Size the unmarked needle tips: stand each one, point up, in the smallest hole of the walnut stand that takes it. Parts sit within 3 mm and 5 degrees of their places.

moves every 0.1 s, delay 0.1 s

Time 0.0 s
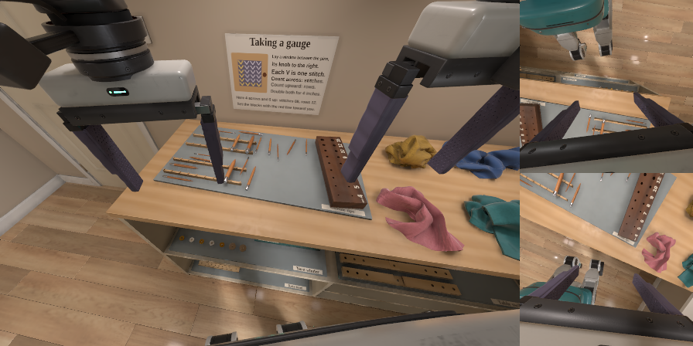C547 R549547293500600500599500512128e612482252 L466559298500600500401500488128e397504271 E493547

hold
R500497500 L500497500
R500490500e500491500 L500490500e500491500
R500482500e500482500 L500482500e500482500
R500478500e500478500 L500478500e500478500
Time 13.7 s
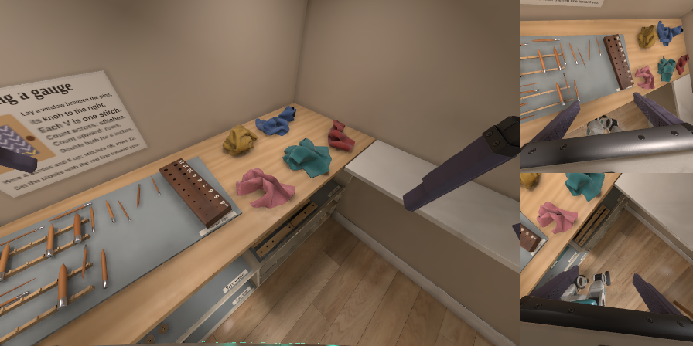C546 R573556276497599515593508465128e630503217 L407553293531590532579458544128e368522205 E504546

E625486
E606488
E574491
hold
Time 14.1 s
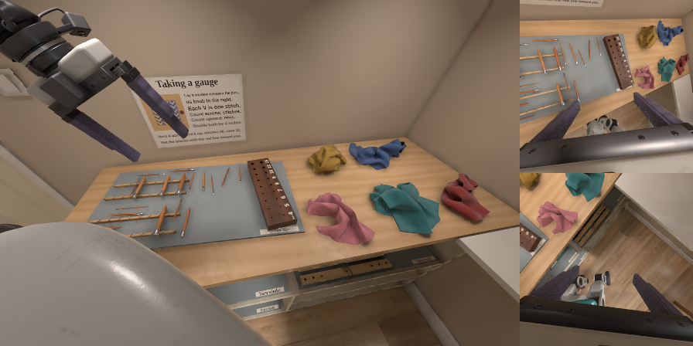C542 R587557232505599514562508422128e605504152 L452554331542590512591458497128e374523275 E534542

hold
hold
hold
hold
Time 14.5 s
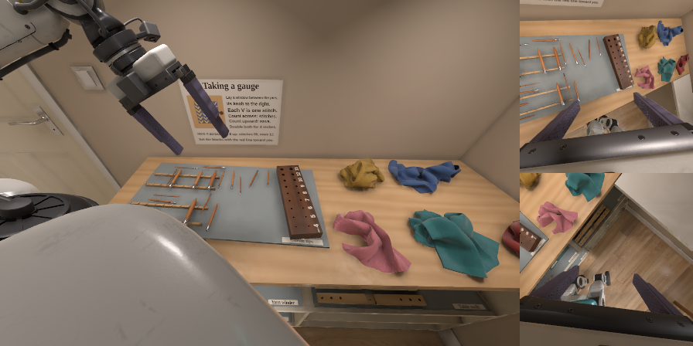C541 R587557220507599513551508414128e593505138 L467555337544590505589458485128e381523292 E542541

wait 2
L499498500500497501460
L497495500499494503460
L493495500498490505460
L490497501498486506500
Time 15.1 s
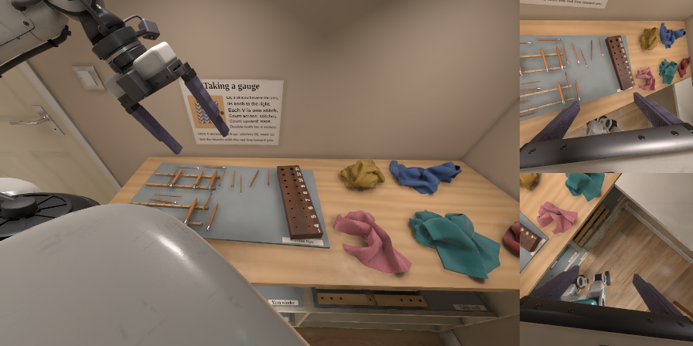C541 R587557220507599513551508414128e593505138 L466554337541591507591459489128e382522293 E542541

L486501502498484507460
L483505502497483507460
L481510502497483507460
L479515503498484507460
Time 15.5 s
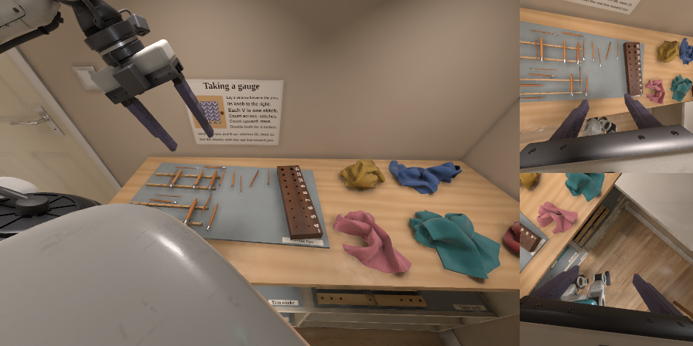C541 R587557220507599513551508414128e593505138 L460554337530595512594469512074e382517290 E542541

L476518504499484506466
L474521504499484506500
L473524504499484506500
L471527504499483507500
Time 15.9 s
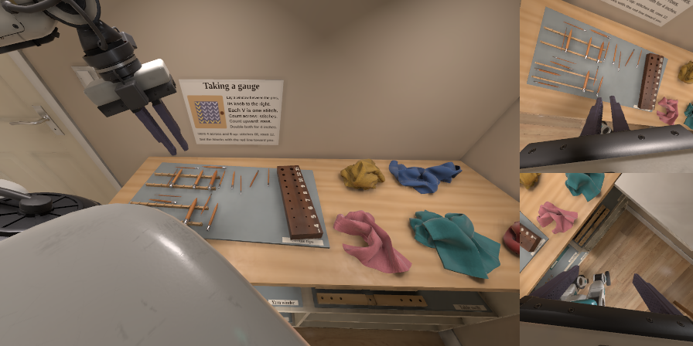C541 R587557220507599513551508414128e593505138 L450562339517597515591478536018e381513283 E542541

L470529505500483507500e500494487
L470531505500483507500e500495490
L469532505500484506500
L469534505500484507500
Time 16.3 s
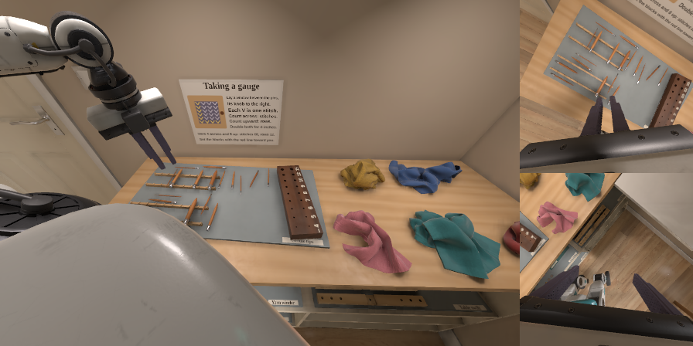C541 R587557220507599513551508414128e593505138 L437575341503599517580487559018e381510277 E542541

L469534505501483507500
L469535505502483507500
L470534505502484507500
L471534505501484508500
